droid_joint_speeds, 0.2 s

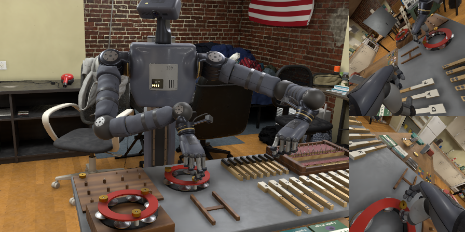R joints 49 4 -64 94 17 -87 50, 528 90 60, 2 -2 -100, 96 29 2, 30, tips 15 24 125, 24 70 126, 6 70 126, -10 40 65, -21 39 59. L joints 55 63 -46 79 102 -75 -53, 559 385 131, 0 0 -100, -50 87 0, 31, tips 16 -15 107, 16 -79 108, 6 -44 74, -9 -40 66, -21 -39 59. Torso joints 673. Base. Camera 1655 -99 584, -96 9 -27, 9 100 3

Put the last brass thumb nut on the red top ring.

[0.02, 0.30, 0.15, 0.43, 0.23, -0.12, -0.20, 0.68, 0.000, 0.000, 0.000, 0.000, 0.000, 0.000, 0.000, 0.000, 0.000, 0.000, 0.000, 0.007, 0.000, 0.000, 0.000, 0.00, 0.00, 0.00, 0.01, 0.00, 0.00, 0.01, 0.68, 0.000, 0.000, 0.000, 0.000, 0.000, 0.000, 0.000, 0.000, 0.000, 0.000, 0.000, 0.000, 0.000, 0.000, 0.000, 0.000, 0.000, 0.000, 0.00]
